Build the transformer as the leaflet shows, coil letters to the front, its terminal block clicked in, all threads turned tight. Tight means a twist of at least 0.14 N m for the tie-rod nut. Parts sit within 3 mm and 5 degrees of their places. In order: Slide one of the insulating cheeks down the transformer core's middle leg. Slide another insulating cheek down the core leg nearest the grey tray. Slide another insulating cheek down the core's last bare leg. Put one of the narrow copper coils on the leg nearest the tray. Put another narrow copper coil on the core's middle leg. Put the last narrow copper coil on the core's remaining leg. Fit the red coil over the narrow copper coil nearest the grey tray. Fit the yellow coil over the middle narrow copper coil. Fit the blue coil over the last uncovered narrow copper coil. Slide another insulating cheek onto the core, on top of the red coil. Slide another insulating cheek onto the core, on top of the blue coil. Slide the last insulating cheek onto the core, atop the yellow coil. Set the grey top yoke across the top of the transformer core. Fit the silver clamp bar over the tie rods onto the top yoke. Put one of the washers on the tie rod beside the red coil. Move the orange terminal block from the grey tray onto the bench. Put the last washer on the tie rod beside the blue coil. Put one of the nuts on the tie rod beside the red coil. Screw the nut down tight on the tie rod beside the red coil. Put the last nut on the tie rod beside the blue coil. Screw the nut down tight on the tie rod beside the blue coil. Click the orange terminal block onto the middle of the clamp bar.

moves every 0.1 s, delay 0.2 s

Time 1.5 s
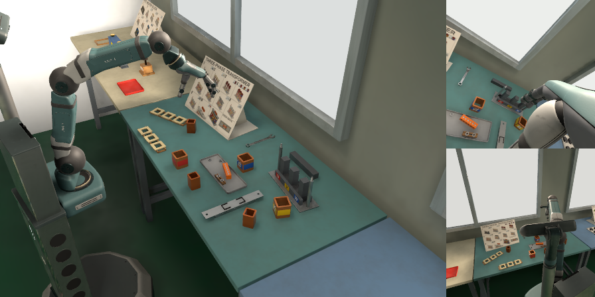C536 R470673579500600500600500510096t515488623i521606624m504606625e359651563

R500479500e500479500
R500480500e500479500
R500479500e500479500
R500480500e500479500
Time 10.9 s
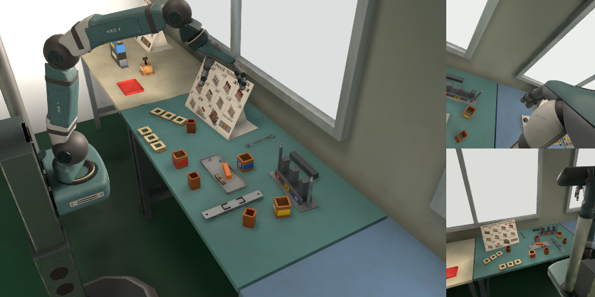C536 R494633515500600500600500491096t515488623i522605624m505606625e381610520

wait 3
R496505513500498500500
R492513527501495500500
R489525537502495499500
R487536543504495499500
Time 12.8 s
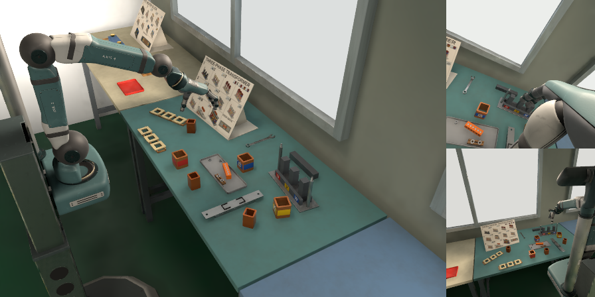C536 R471687572501598520599496516096t515488623i523606624m506606625e365609520

R470544541506494502500
R469545541506494502500
R469545541506494502500
R469544541506494502500
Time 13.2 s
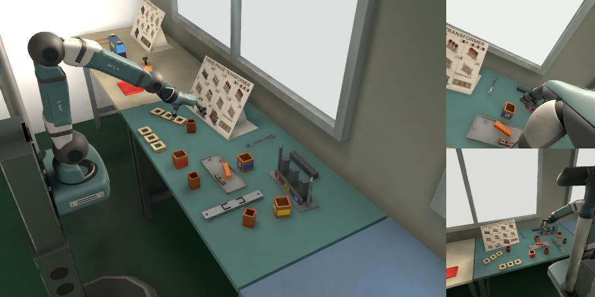C536 R459706588497596528597496524096t515488623i523606624m506606625e371609523

R469544541506494503500
R469545541505494503500
R469545541505494503500
R469545541505494503500
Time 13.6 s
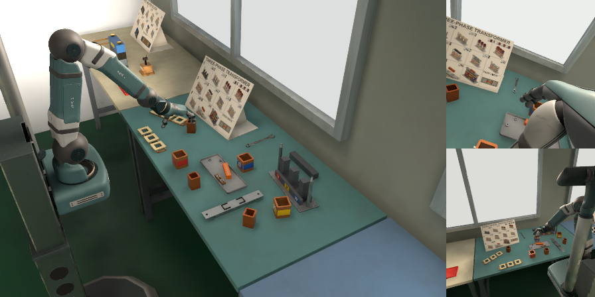C536 R446725605491593534595497532096t515488623i523606624m506606625e382612535

R469545541505494503500
R469545541505494503500
R470544540504494503500
R471542537503493502500
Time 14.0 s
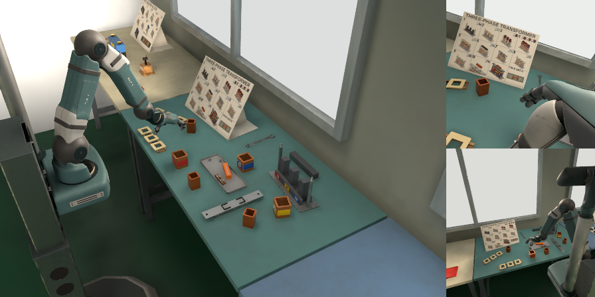C536 R433744622483591539591499541096t515488623i523606624m506606625e393620554

R475538532502493501500
R480533526501494501500t500505501i500493501m500494500
R485527520501496500500t500511501i500485501m500488500
R490522513501497500500t500514501i501486501m500488500
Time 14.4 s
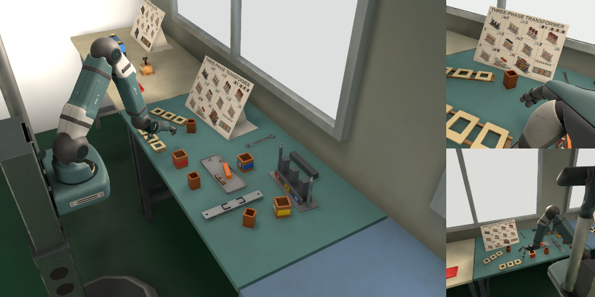C536 R421762637477589540587500550096t515488623i523606624m506606625e396634574

R494513507t500511500i501496500m500489500
Rt500505500i500497500m500495500
Ri500499500m500499500
Rt500507500i500495500m500498500
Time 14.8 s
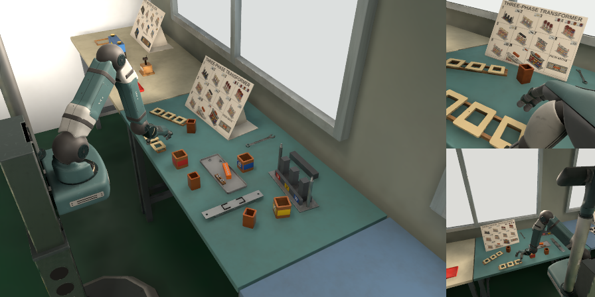C536 R416771643474588540584500554074t515503624i524592626m506592625e397642582

R500501500t500502500i500501500m500499500
R501510500t500506500i500499500m500497500
R501518500t500497500i500501500m500499500
R501519501
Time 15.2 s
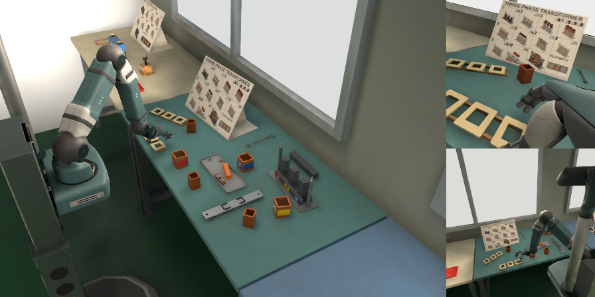C536 R416771643474588540584500554067t515507624i524589626m506590625e397642582

R500516500
R500509499
hold
hold
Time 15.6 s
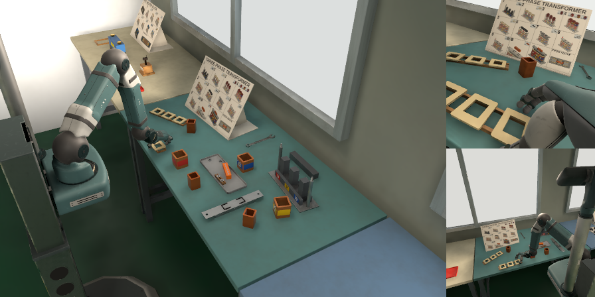C536 R416779643474588540584500554069t515505624i524589626m506589625e399648586

Rt500506500i500495500m500494500
Rt500512500i500489500m500488500
Ri500489500
Rt500502500i500500499m500499500
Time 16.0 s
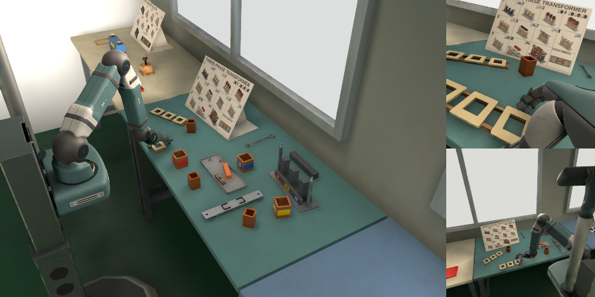C536 R416780643475588540584500554060t515509625i524585626m506584625e399649586

Rt500505500i500501500m500499500
Rt500506500
Rt500507499i500497500m500497499
Rm500496499
Rt500506499m500495499
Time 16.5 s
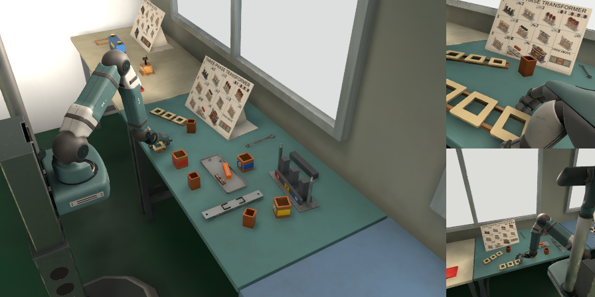C536 R416779643475588540584500554054t515513625i524582626m506582625e399649586

hold
hold
R500491500
R500483500
R500479500
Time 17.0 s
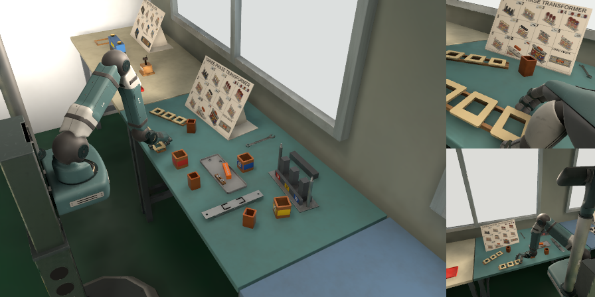C536 R417778643475588540584500554054t515513624i524582625m506581625e399648586

R499481500
R500488500
hold
R500499500
